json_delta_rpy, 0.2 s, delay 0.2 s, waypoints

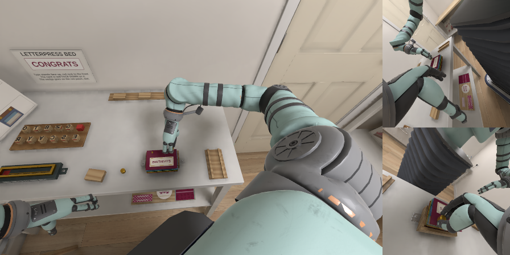R 365 -224 882, 0 -1 -100, -51 86 -1, 11, tips 13 28 104, 18 51 105, 3 51 105. L 331 102 917, 0 0 -100, 3 100 0, 81, tips 13 11 103, 18 -90 104, 3 -89 105. Base. Head -40 49. Camera 91 -51 1415, 45 -42 -79, -64 -77 5

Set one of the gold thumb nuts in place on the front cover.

{"right": {"position": {"x": 0.4, "y": 0.8, "z": -5.5}, "grip": 0.00, "thumb": {"thumb_x": 1.1, "thumb_y": 5.4, "thumb_z": -1.2}, "index": {"index_x": -0.4, "index_y": -3.4, "index_z": -1.3}, "middle": {"middle_x": 0.2, "middle_y": -1.9, "middle_z": -0.8}}, "left": {"position": {"x": 0.1, "y": -0.5, "z": 0.0}, "rotation": {"roll": 0.1, "pitch": 0.0, "yaw": 0.8}, "thumb": {"thumb_x": 0.1, "thumb_y": -0.8, "thumb_z": 0.1}, "index": {"index_x": 0.0, "index_y": 0.1, "index_z": 0.0}, "middle": {"middle_x": 0.1, "middle_y": 0.1, "middle_z": -0.1}}, "base": {"forward": -0.3, "left": -0.1, "turn_left": 0.0}, "head": {"pan": 0.7, "tilt": 0.1}}
